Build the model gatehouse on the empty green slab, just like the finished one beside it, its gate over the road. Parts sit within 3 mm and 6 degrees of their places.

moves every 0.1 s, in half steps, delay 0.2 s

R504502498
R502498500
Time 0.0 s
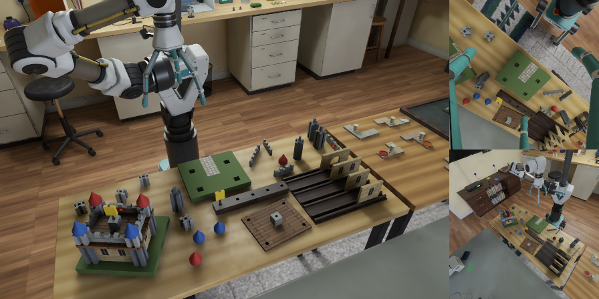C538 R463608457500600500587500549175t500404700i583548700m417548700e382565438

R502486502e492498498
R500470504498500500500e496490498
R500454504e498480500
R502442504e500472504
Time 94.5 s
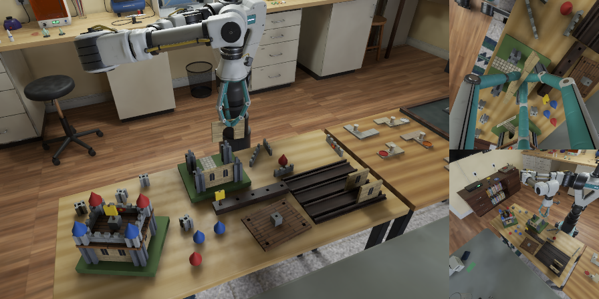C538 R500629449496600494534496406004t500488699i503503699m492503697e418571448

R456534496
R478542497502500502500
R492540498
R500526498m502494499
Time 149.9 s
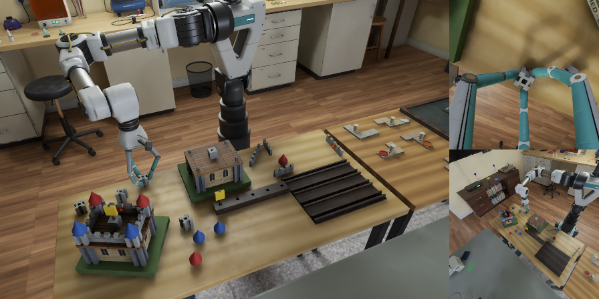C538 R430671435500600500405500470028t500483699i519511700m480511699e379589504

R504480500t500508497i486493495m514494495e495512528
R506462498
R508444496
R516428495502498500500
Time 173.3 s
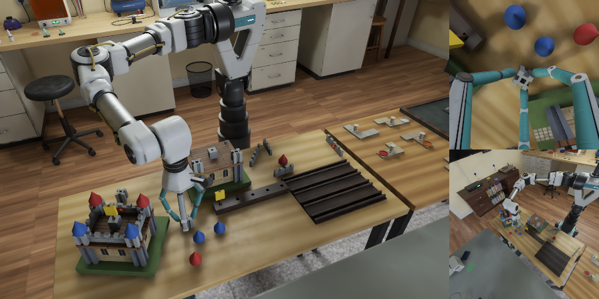C538 R469671390500600500423500436032t500478699i519511699m480511699e411583453

Rt500504500
Rt500503499i494497498m505497498
Rt500505498i488494497m511494497
Rt500509497i483491495m516491495
R502500498t500509497i485493495m515493496
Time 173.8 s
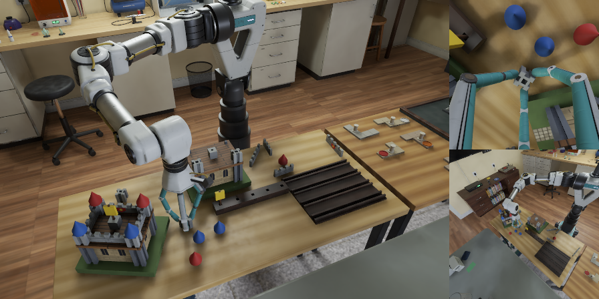C538 R469671390500600500423500436029t500482699i519511699m480511699e411583453

R502490498i485493495
R502474498500502500500m515494496
R502456500t500506498
R502442504500504500500
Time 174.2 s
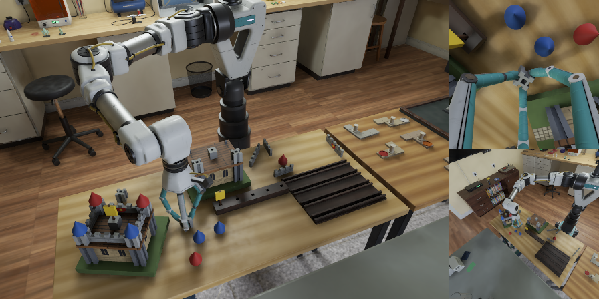C538 R469671390500600500423500436024t500485698i517508699m481509699e411583453

R504426508500508500500
R503416516500510500500
R502402528500512500500
R502398544502514500500
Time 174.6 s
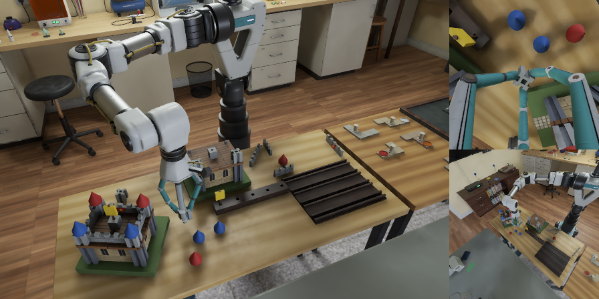C538 R469661391500600499421500438024t500485698i517508699m482509699e410581454

R503400562502516500500
R504410580502516502500
R503426596502516502500
R502440606502516500500
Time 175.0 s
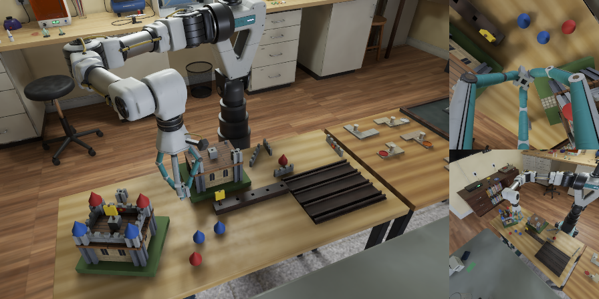C538 R469644398501600499417500445024t500485698i517508699m482509699e406579457

R502458614502518500500
R504472618502518500500
R504484616502516500500
R504496610502514500500
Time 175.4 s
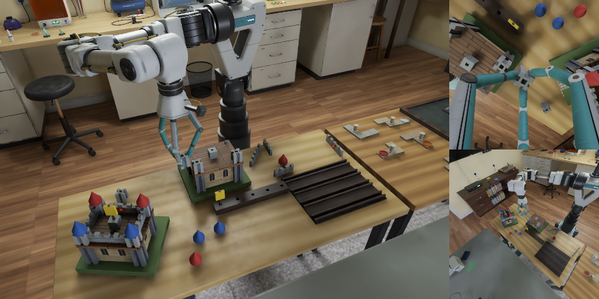C538 R469632415500600499412500453024t500485698i517508699m482509699e399578464

R503512596502512500500
R504528580502510500500
R503542556502508500500
R504550536
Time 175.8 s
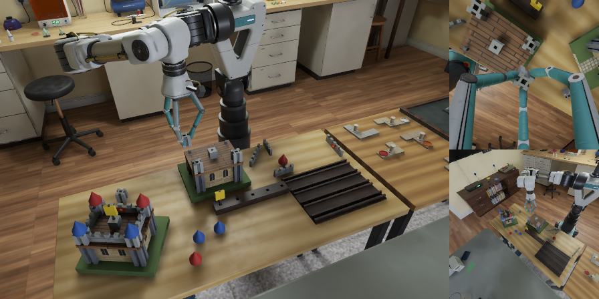C538 R469631435500600499408500461024t500485698i517508699m482509699e394580471

R503548518502504500500
R504542506
R502526502502502500500
R502514500
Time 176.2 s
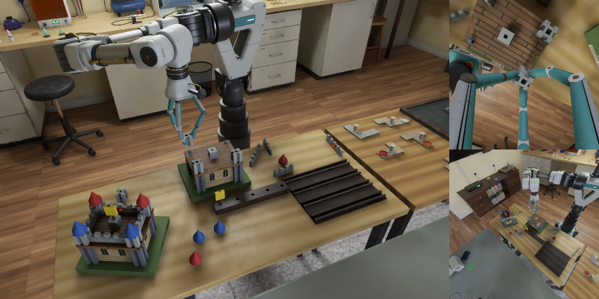C538 R469638443500600499406500465024t500485698i517508699m482509699e391582475

hold
hold
hold
R504502498
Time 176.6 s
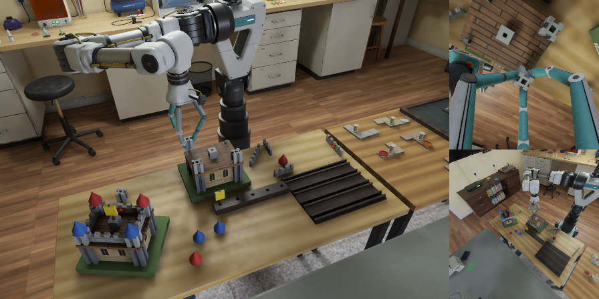C538 R469641444500600500406500466024t500485698i517508699m482509699e390582476

R506506496498498506500
R508508496497496512500
R508510496
R508508498t500505499i484495495m516494495
R504508500
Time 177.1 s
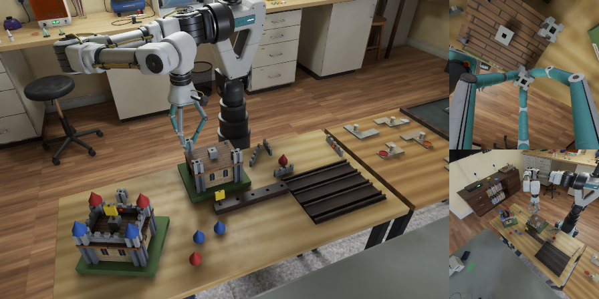C538 R469642443497600499407496464024t500485698i517508699m482509699e391582474

hold
R504506498
R504506498
R502508498
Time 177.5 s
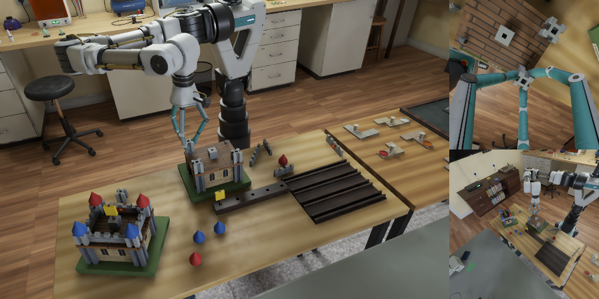C538 R469643443495600499407495464024t500485698i517508699m482509699e393581473

R502508498
R502508498
R504510498
R504512498
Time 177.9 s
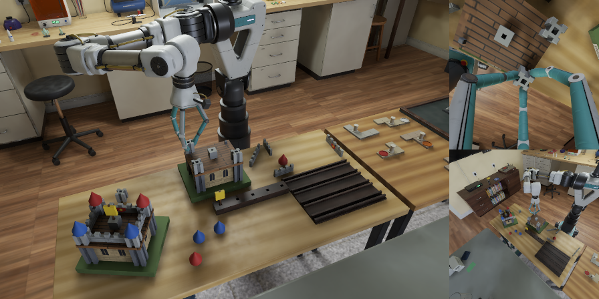C538 R469644443495600499407495464024t500485698i517508699m482509699e393581473

R502512500
R502510500
R502508498
R504506498
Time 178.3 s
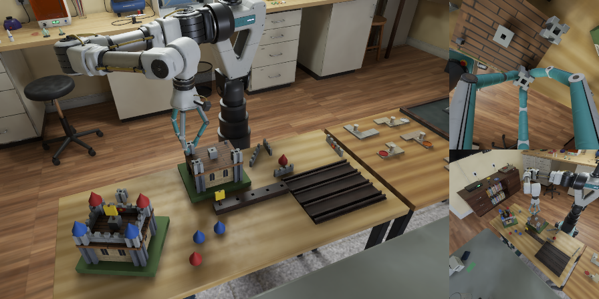C538 R469645443495600499407495464024t500485698i517508699m482509699e392582473

R504506498
hold
hold
hold
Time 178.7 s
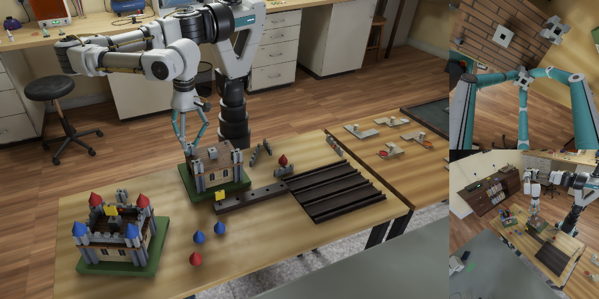C538 R469646443495600499407495464024t500485698i517508699m481509699e392582473

Rt500503499i492497498m508497498
Rt500499500i500500501m500500501
Ri501500500m499500500
Rt500498500i501501500m499501500
Rt500498500i502501499m499501499
Rt500497500i502502499m498502499
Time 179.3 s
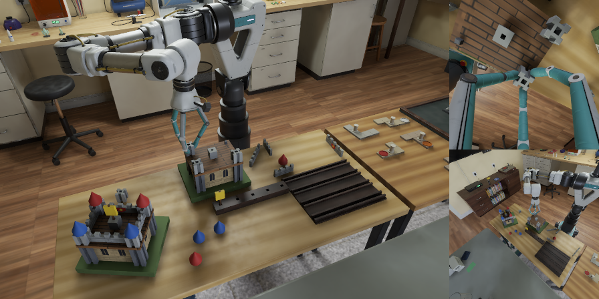C538 R469646443495600499407495464027t500484698i519509700m480509700e392582473

Rt500488501i507505500m493505500
Rt500482501i508506500m492507500
Rt500487501m494505500
Rt500495500m498502500
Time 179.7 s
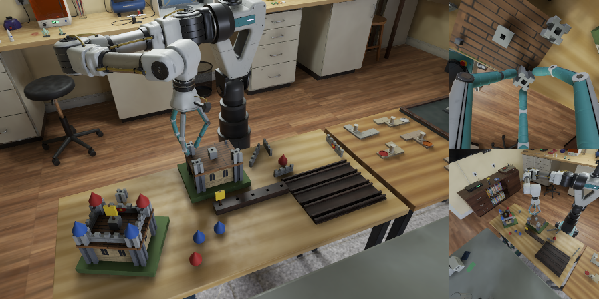C538 R469646443495600499407495464039t500476699i523512699m475512699e392582473

Rt500501500
hold
R502494498
R504480500
R500464498
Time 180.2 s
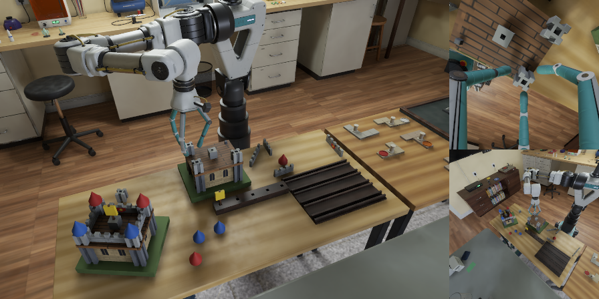C538 R469646443495600499407495464052t500468699i528516699m472516699e392582473

R492452494500502500500
R471454484500506500500
R443466473500510500500
R418482462500514500500
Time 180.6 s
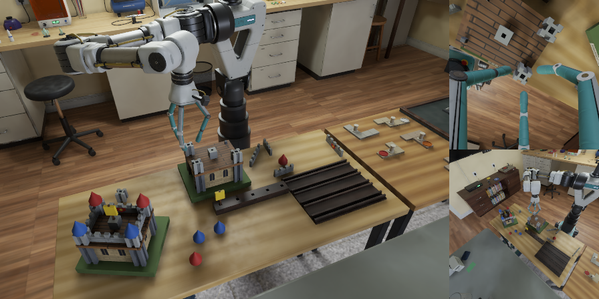C538 R468640443496600499407495465052t500468699i528516699m472516699e392581473

R400494455500516498500
R391502450500518498500
R387506448500520498500
R387512448498522498500e466538574
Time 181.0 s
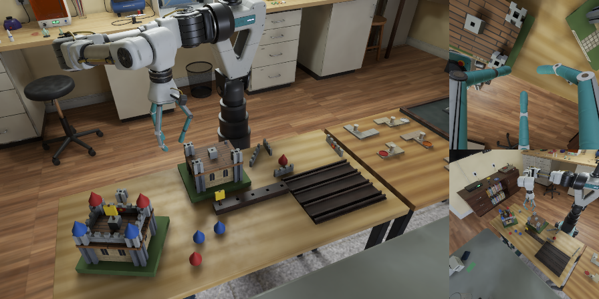C538 R454636436497600499404497472052t500468699i528516699m472516699e387582481

R387522448498522498500e472538569
R393534450500522498500e477534563
R398550454500520498500e479520555
R412562459500520500500e481518549
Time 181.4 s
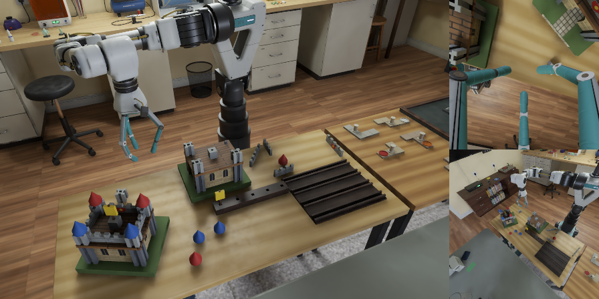C538 R434638427499600499401499485052t500468699i528516699m472516699e383586491

R430572466500516500500
R449578475498514500500
R467578484498512500500
R482572491
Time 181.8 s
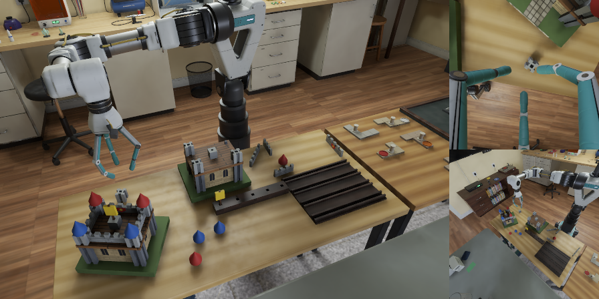C538 R419649421500600501400500496052t500468699i528516699m472516699e381588496

R492562496500506500500e493510524
R498546498500504500500
R502526498
hold
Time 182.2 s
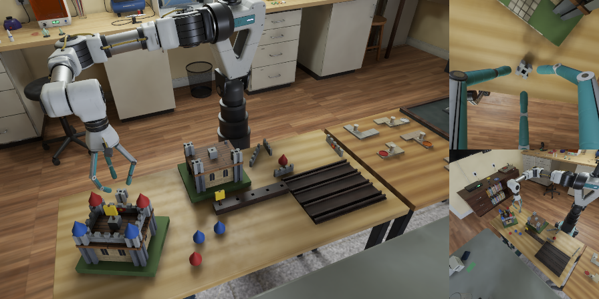C538 R415661419500600500400500501052t500468699i528516699m472516699e380588498

hold
hold
hold
R502514500t500499500
R502528500t500504499i494497499m506497499
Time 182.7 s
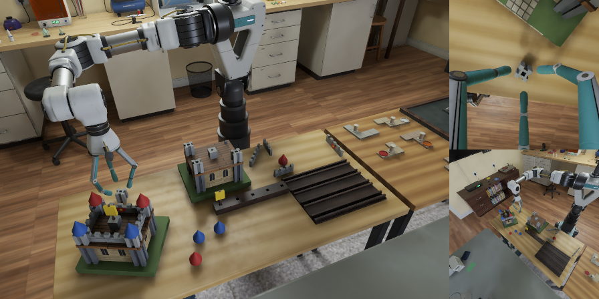C538 R415663419500600500400500502052t500468699i528516699m472516699e380589498

R502538500t500501500i499500500m502500500
R502538498i498499500m502499500
R504532498t500505500i494497499m506497499
R504526498t500499500i500500501m500500501
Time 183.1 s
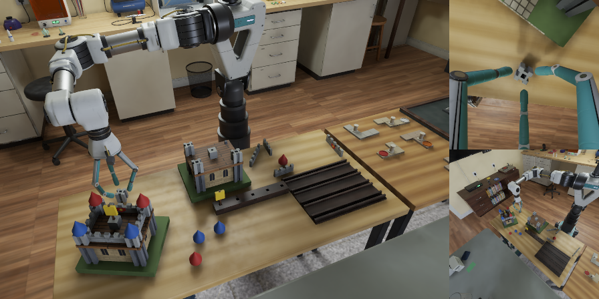C538 R415667419500600500400500502046t500470699i525514699m475515699e380589498

R502516498t500504499i495497499m505497499
R502508498t500499501i503502501m497502501
hold
hold
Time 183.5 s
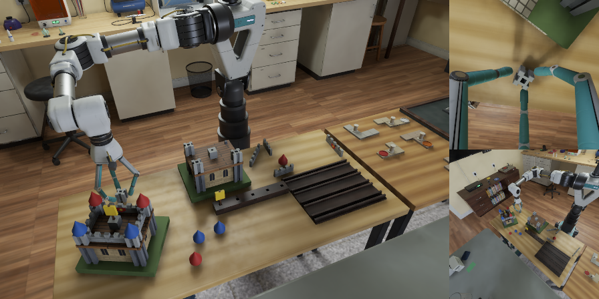C538 R415671419500600500400500502040t500472698i522513699m478513699e380589498

Rt500502500i498499500m502499500
Rt500505500i496498500m504497500
Rt500505500
Rt500505500i496498500m504498500
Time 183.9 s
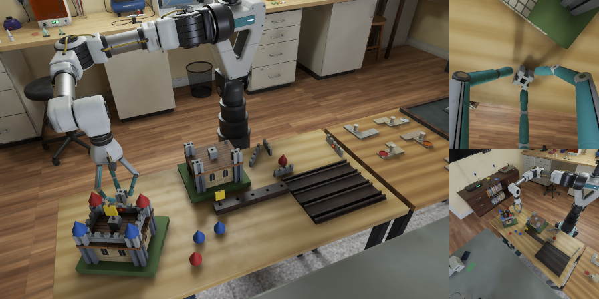C538 R415671419500600500400500502042t500472700i524514699m477514699e380589498

Rt500505500i496498500m504498500
Rt500505500i496498500m504498500
Rt500505500i501500500m500501500
Rt500505500i501500500m500501500
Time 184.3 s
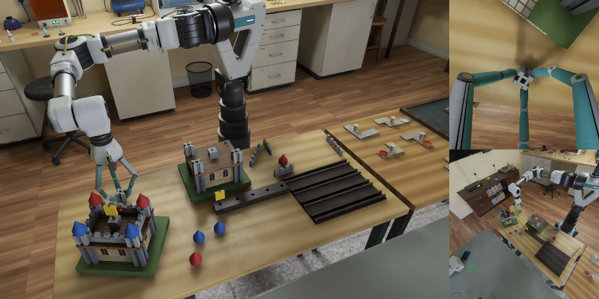C538 R415671419500600500400500502031t500479700i519511699m481511700e380589498

Rt500503498i494497498m506497498
Rt500506498i488493497m511493497
R502500500t500509496i484491495m515491495
R502486500i486493495
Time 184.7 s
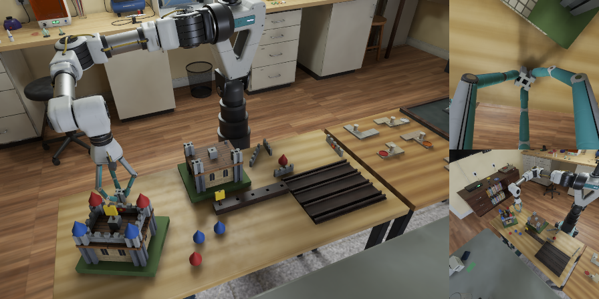C538 R415671419500600500400500502028t500483699i519511699m481511699e380589498

R504470500t500508497e493508520
R506450500500498500500e495508522
R510436501500496500500e495506520
R520420505500494502500e495504516
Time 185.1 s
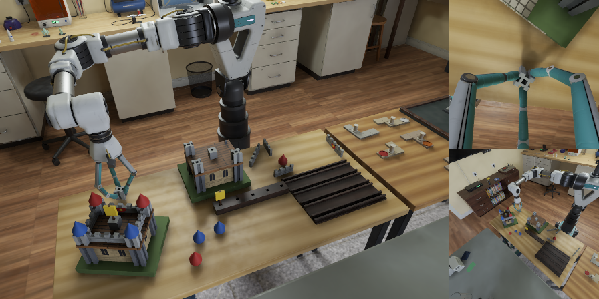C538 R415668419500600500400500502024t500486697i518509699m482509699e380589498

R532410510502492502500e495502510
R551402519502490502500
R569404526502488500500
R586412535500488500500
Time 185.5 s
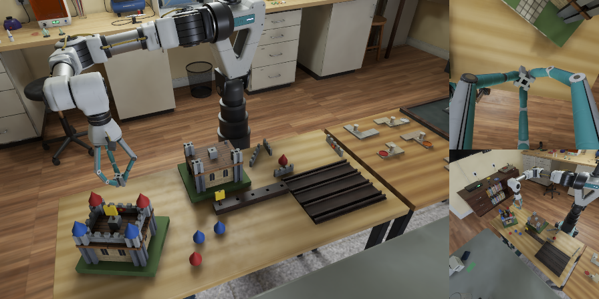C538 R419654421500600500400500498023t500486697i518509699m482509699e380589498

R600426541500486500500
R612442546500486500500e505496480
R618456548502486500500e511496475
R624468549502486500500e514494467
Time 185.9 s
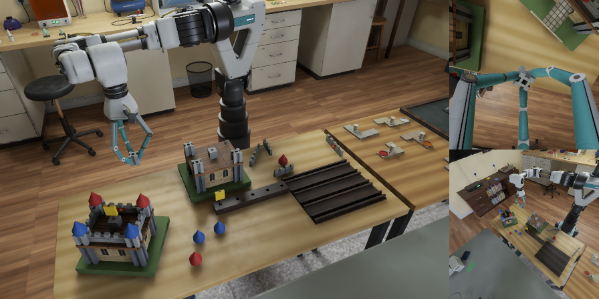C538 R433639427500600499400500490023t500486697i518509699m482509699e382587494

R623476551502486500500e518490461
R625486551502486500500
R625492551502486498500
R627498551502486498500
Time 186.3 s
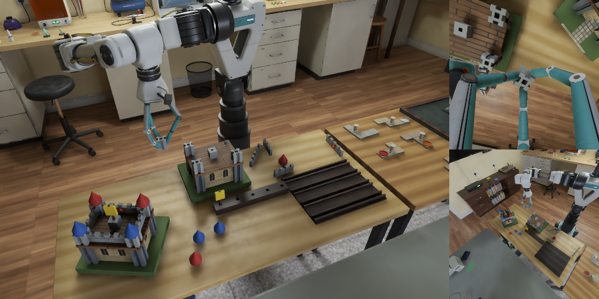C538 R454633436499600500402499482023t500486697i518509699m482509699e386584484

R625500553500486498500
R621502551500486498500
R616504548500488498500
R604508542502490500500e551476443
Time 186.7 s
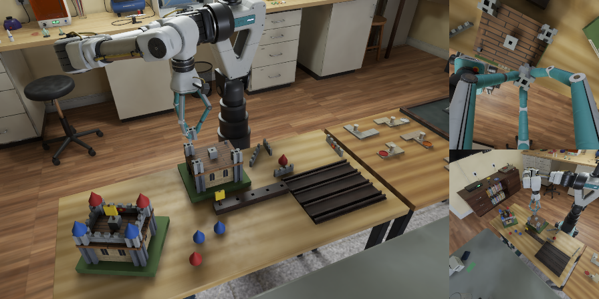C538 R475632445500600499403500474023t500486697i518509699m482509699e394580471

R592514537502492500500e549476451
R573526528
R553538521500496498500
R531544512500496498500
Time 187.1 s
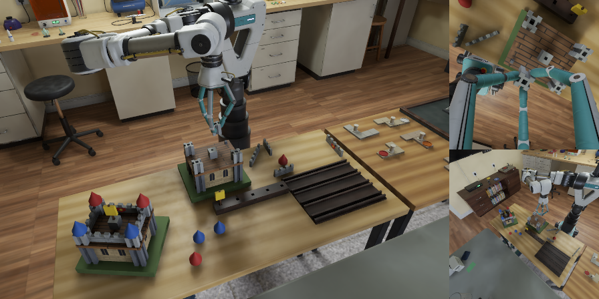C538 R493633452499600500405499468023t500486697i518509699m482509699e407575457

R516540505
R508528500m515494495
hold
hold
